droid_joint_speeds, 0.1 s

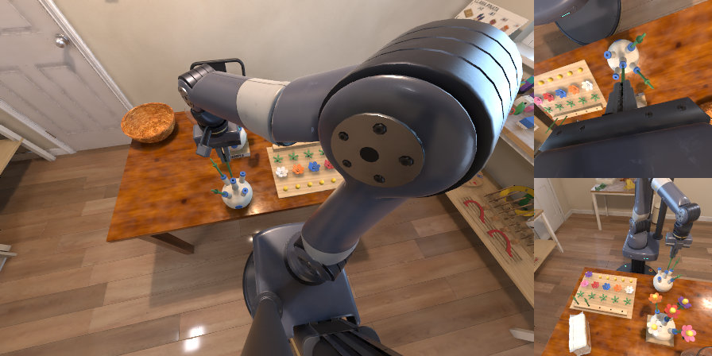R joints -38 12 93 0 74 35, 347 226 309, 1 0 -100, -5 100 0, 5. Torso joints 476. Base. Head -8 60. Camera 7 145 745, 50 -7 -86, -13 -99 0

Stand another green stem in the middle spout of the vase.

[-0.02, 0.03, 0.06, 0.00, -0.10, 0.02, 1.00, 0.000, 0.000, 0.000, 0.00, 0.00, 0.00]
